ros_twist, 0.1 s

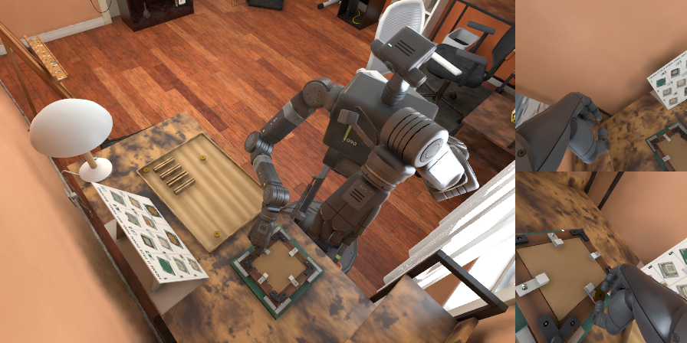R 457 -128 56, 0 1 -100, 99 16 0, 10, tips 17 29 106, 18 64 107, 7 45 63, -10 42 57, -22 42 51. L 580 34 621, 0 0 -100, -97 25 0, 6, tips 17 -32 106, 18 -62 108, 6 -43 74, -10 -41 66, -22 -39 59. Base. Camera 893 35 1145, -53 -27 -81, -56 82 8

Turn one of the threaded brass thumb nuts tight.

right_twist: {linear: {x: -0.005, y: 0.000, z: 0.001}, angular: {x: 0.01, y: -0.03, z: -1.64}}
right_gripper: {position: 0.000}
right_thumb: {thumb_x: 0.000, thumb_y: -0.031, thumb_z: 0.020}
right_index: {index_x: 0.000, index_y: 0.039, index_z: 0.019}
right_middle: {middle_x: 0.000, middle_y: 0.000, middle_z: 0.000}
right_ring: {ring_x: 0.000, ring_y: 0.000, ring_z: 0.000}
right_little: {little_x: 0.000, little_y: 0.000, little_z: 0.000}
left_twist: {linear: {x: 0.000, y: 0.003, z: 0.000}, angular: {x: 0.00, y: 0.00, z: 0.00}}
left_gripper: {position: 0.006}
left_thumb: {thumb_x: 0.000, thumb_y: 0.000, thumb_z: 0.000}
left_index: {index_x: 0.000, index_y: 0.000, index_z: 0.000}
left_middle: {middle_x: 0.000, middle_y: 0.000, middle_z: 0.000}
left_ring: {ring_x: 0.000, ring_y: 0.000, ring_z: 0.000}
left_little: {little_x: 0.000, little_y: 0.000, little_z: 0.000}
cmd_vel: {linear: {x: 0.000, y: 0.000}, angular: {z: 0.00}}
